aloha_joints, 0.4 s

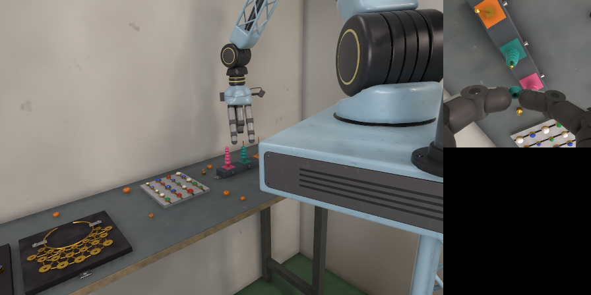R joints 52 40 29 112 -32 35 -135, 596 -291 158, 1 0 -100, -69 72 0, 7, tips 0 -18 158, 30 99 175, 0 12 160, -30 99 175. Torso joints 610. Base. Camera -55 582 457, 62 -72 -31, -77 -63 -7
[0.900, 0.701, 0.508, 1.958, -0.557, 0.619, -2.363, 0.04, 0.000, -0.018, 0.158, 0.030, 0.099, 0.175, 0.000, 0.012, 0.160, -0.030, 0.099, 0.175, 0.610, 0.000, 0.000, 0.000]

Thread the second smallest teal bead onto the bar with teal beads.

[0.910, 0.710, 0.492, 1.949, -0.562, 0.618, -2.360, 0.00, 0.000, -0.015, 0.156, 0.030, 0.100, 0.175, 0.000, 0.006, 0.157, -0.030, 0.099, 0.175, 0.610, 0.000, 0.000, 0.000]
